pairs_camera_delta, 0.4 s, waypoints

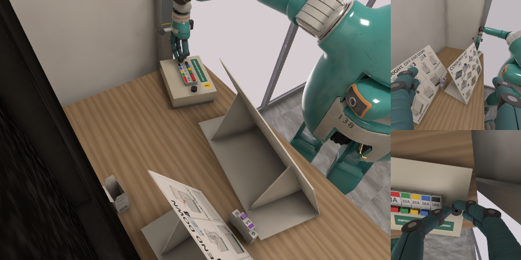R -58 -278 1049, -7 63 77, -47 -70 53, 11, tips 0 -16 144, 12 5 144, -12 19 147. L 401 95 375, -74 -24 63, 63 -58 51, 126, tips 0 75 145, 12 -74 147, -12 -74 147. Base. Camera 739, 7 -62 -78

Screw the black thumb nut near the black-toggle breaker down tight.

R: position x=+4 y=+0 z=+1 rotation rx=+3.8 ry=-34.5 rz=-42.4 grip=+9 thumb thumb_x=+0 thumb_y=-3 thumb_z=+1 index index_x=+0 index_y=+11 index_z=+2 middle middle_x=+0 middle_y=+0 middle_z=+0 | L: position x=+0 y=+0 z=+0 | base forward=+0 left=+0 turn_left=+0.0
